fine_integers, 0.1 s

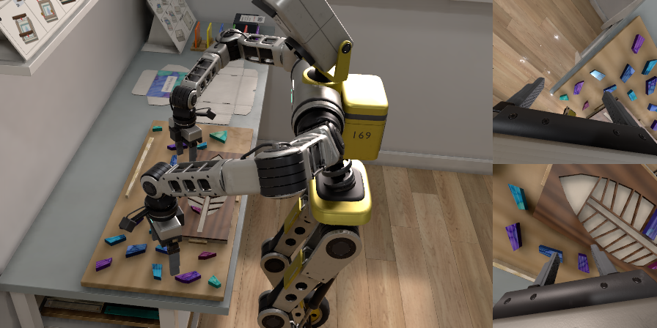R 413 -114 81, 0 0 -100, -68 74 0, 60. L 386 379 172, 0 1 -100, 50 -87 -1, 110. Base. Camera 180 1257 1097, 3 -80 -60, -100 -6 3
41305,-11449,8129,-11385,29274,72,5964,38620,37862,17172,-30278,-8132,15,11000,0,0,0

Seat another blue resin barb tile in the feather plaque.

44134,-14223,7329,-8657,30189,70,5964,38625,37877,17167,-30276,-8132,18,11000,-9,1,5
